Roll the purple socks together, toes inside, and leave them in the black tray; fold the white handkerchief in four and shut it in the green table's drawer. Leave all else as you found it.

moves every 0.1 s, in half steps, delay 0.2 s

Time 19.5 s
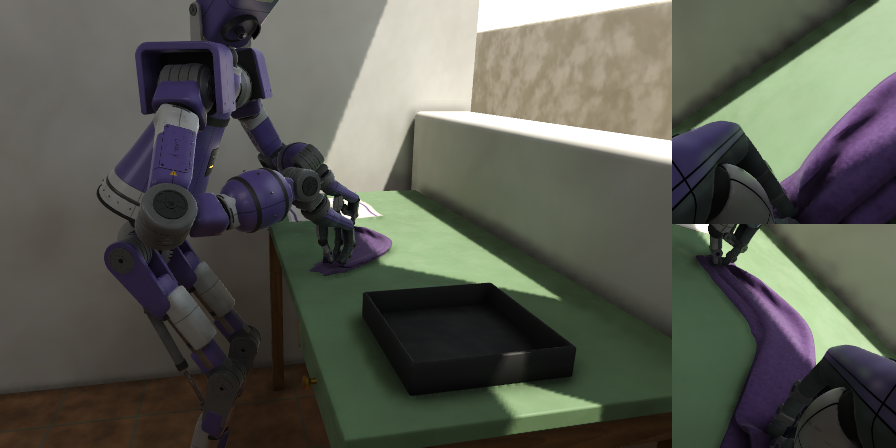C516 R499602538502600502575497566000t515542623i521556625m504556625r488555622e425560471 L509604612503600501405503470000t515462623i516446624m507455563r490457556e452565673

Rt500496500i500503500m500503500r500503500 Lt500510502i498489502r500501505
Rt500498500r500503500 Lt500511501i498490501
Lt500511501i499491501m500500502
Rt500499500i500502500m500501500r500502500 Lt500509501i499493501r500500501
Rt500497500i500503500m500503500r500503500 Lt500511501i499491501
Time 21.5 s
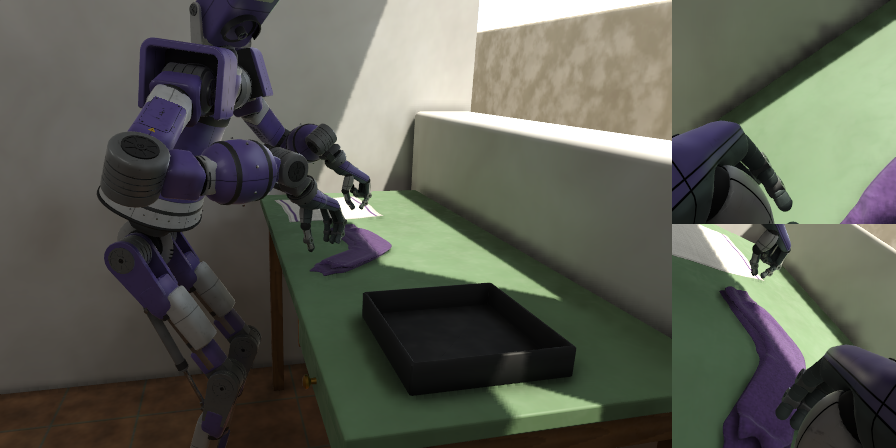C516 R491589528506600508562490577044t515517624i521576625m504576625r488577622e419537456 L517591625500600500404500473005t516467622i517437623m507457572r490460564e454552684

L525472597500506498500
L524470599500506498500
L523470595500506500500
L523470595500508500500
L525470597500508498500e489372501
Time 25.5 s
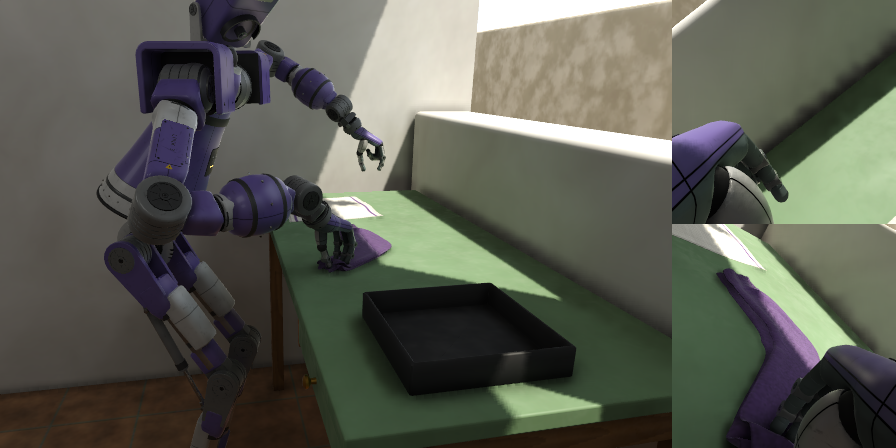C516 R500604538509599510562487577016t515529624i521560626m504560626r488560622e424557468 L531573684503600500401503488023t515480624i515427625m506457574r490459566e443487699

R501510502t501504500i500494499m500494499r500494500
R500510502500500502500t501506499i500493499m500494499r500494499
Rt500506500i500494499m500494500r500494499
Rt500501500i500494499r500495500
Rt501505499i500496499m501498499
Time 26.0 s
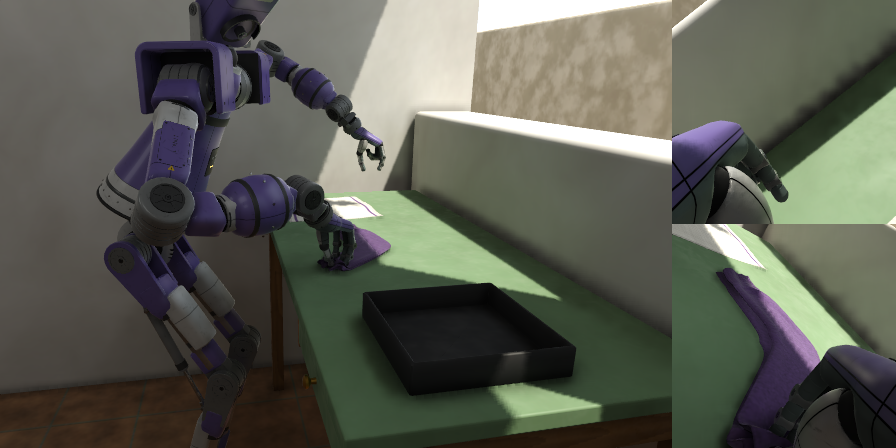C516 R500604538508599509562488577003t515535624i521553626m504553625r487552622e425558468 L531573684503600500401503488023t515480624i515427625m506457574r490459566e443487699

Rt502515495i499491497m501494497
Rt503523492i498487495m501493496
Rt503526490i498486494m500492496
hold
hold
hold
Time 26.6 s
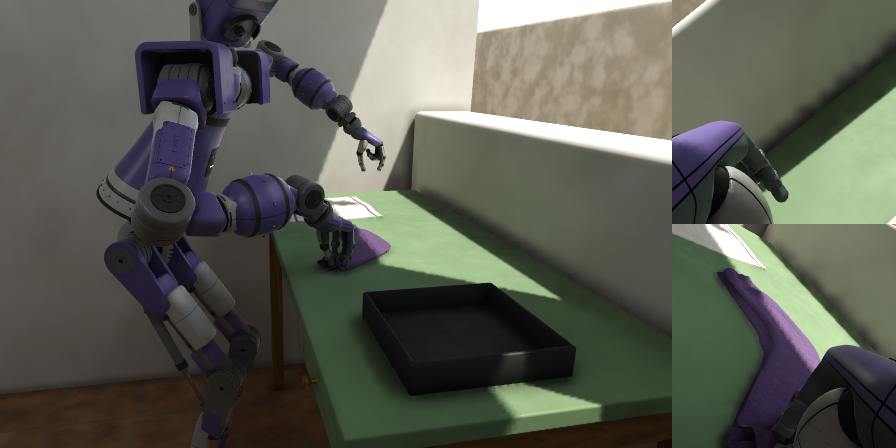C516 R500604539508599509562488578000t514536625i518551625m503551625r487547622e425558468 L531573684503600500401503488023t515480624i515427625m506457574r490459566e443487699

hold
R510472511
R521440522497500503500
R525438529489500510500t504524491
R520462526477500519500
R519484523469500525500
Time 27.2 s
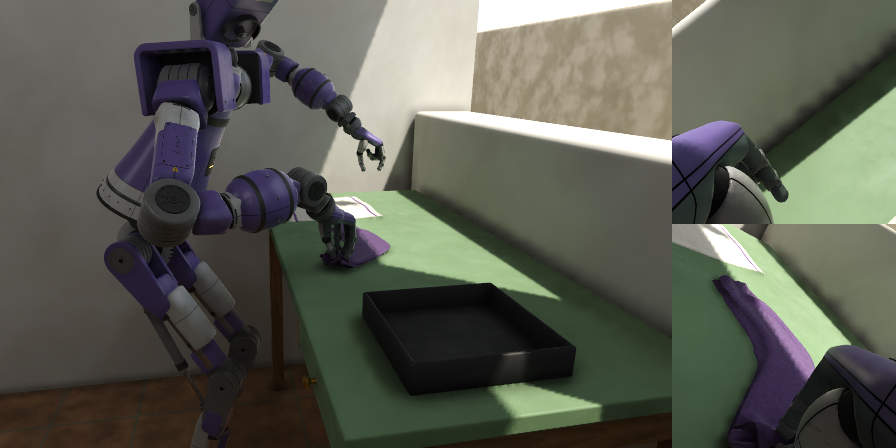C516 R502598541507599508562489578000t513536625i517551625m503551625r487547622e429558469 L531573684503600501401503488023t515480624i515427625m506457574r490459566e443487699

R519496521468500527500
R517500521469500525500
R517500521469500525500
R517502521467500524500
R517506523469500525500
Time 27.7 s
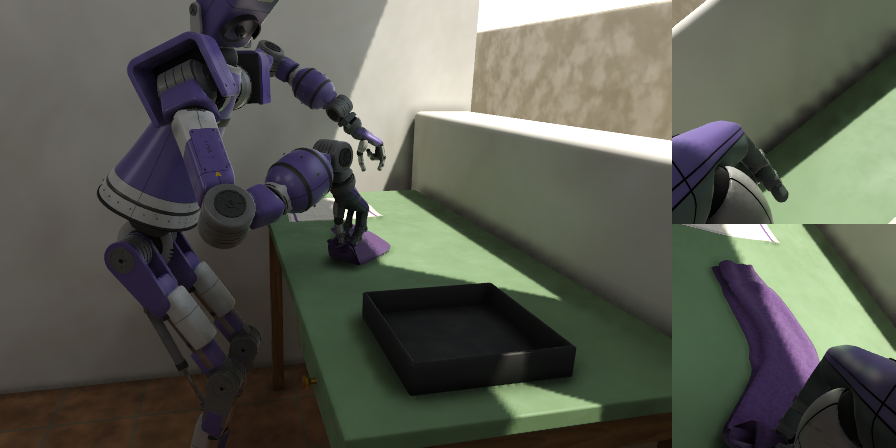C516 R506593546487598484561520576000t513536625i517551625m503550625r487547622e452562481 L531573684503600501401503488023t515480624i515427625m506457574r490459566e443487699

R515514520474500520500m502493497
R513522520480500515500
R514530518482500514500e538492539
R514532518484500512500e535486532
R511520513t503519493i503490496m500496497r500503500e524486519
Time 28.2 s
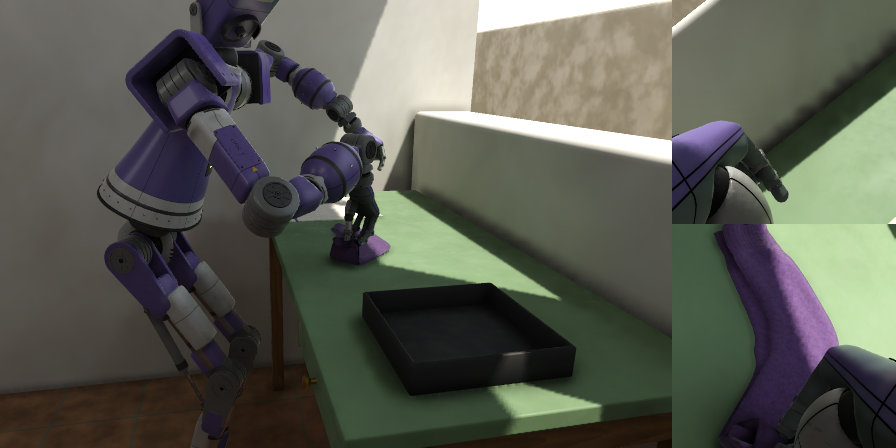C516 R509596550469587461554550568000t514536625i517551625m504550625r487547622e469561496 L531573684503600501401503488023t515480624i515427625m506457574r490459566e443487699

R508506508498500501500t502510497i503496498m500501499r500506500
R505500505t501498500i503509500m500510500r500511500
R503500505t500502500i501505500m500505501r500507500
R503500505t500496500i501510499m500510500r500509500
R504498507t500498500i500504500m500503500r500503500
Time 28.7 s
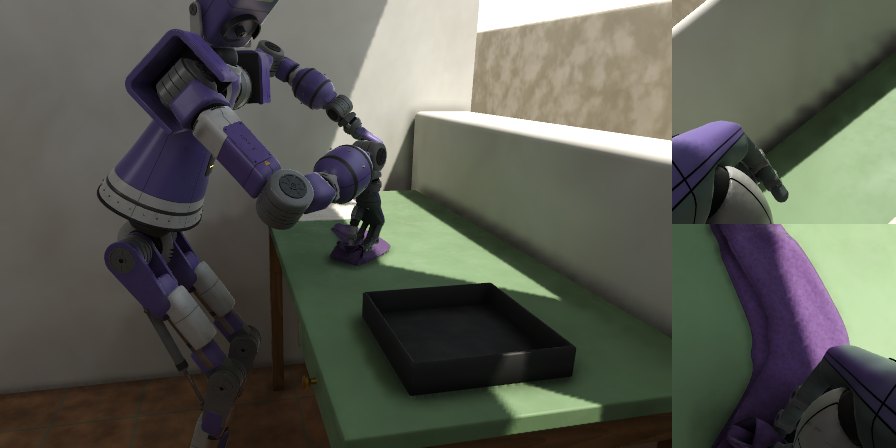C516 R512599553464582455551558564002t515536624i520553626m504553625r487553622e474559501 L531573684503600501401503488023t515480624i515427625m506457574r490459566e443487699

R509496513t500493500i500507500m500507500r500507500
R514494516t500497500i500502500m500501500r500502500
R516490519t500493500i500506500m500506500r500507500
R515484520t500494500i500506500m500506500r500506500
R509464513e526472503
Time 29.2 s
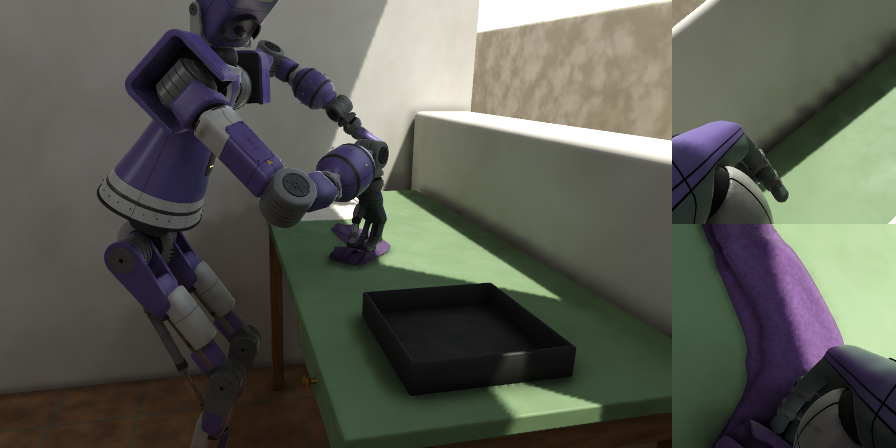C516 R514599556464582455551558564017t515531625i521563625m504563625r487563622e476558503 L531573684503600500401503488023t515480624i515427625m506457574r490459566e443487699

R503446503502500499500t500499500i500501500m500501500r500501500e530458481
R490450483513500491500t500495500i500505500m500505500r500505500e501472449
R475472469523500483500t500491500i500508500m500508500r500509500e461500426
R467482460529500476500
R467484459531500475500
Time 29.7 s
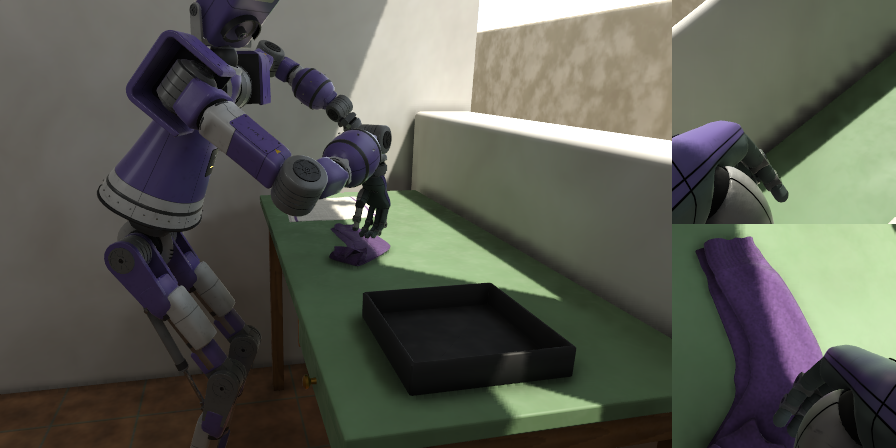C516 R515589557467585460553552567032t515524625i521571625m504571625r487571622e478553497 L531573684503600500401503488023t515480624i515427625m506457574r490459566e443487699

R469486461531500477500
R469486461531500477500
R467486460531500477500
R467486459531500477500
R469488461531502477500
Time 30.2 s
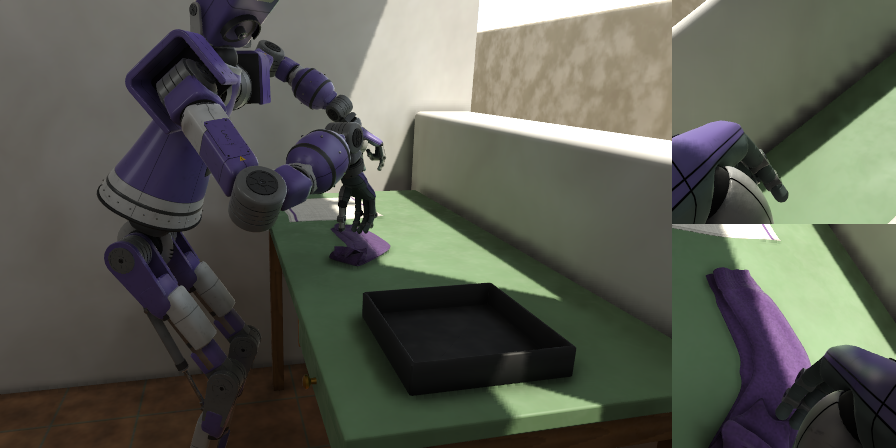C516 R508586548486597482561523576044t515517625i521576625m504576625r487577622e461554479 L531573684503600500401503488023t515480624i515427625m506457574r490459566e443487699

R470488463528502478500
R479492476519500484500
hold
hold
hold
